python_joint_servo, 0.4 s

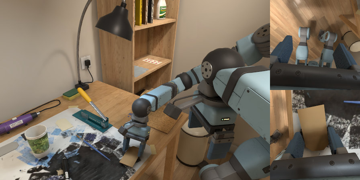R joints 44 30 -55 91 55 -72 -11, 643 -140 30, 23 35 -91, 84 -55 0, 56. L joints 86 30 -80 112 -90 99 -99, 503 92 286, 0 0 -100, 0 -100 0, 94. Torso joints 253. Camera 719 403 586, -13 -88 -46, -99 14 1
right.servo_j([0.760, 0.517, -0.961, 1.581, 0.968, -1.249, -0.197])
right.gripper.move(0.056)
left.servo_j([1.500, 0.528, -1.389, 1.950, -1.574, 1.729, -1.725])
left.gripper.move(0.094)
torso.move(0.253)

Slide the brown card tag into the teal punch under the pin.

right.servo_j([0.781, 0.525, -0.948, 1.611, 0.985, -1.288, -0.183])
right.gripper.move(0.053)
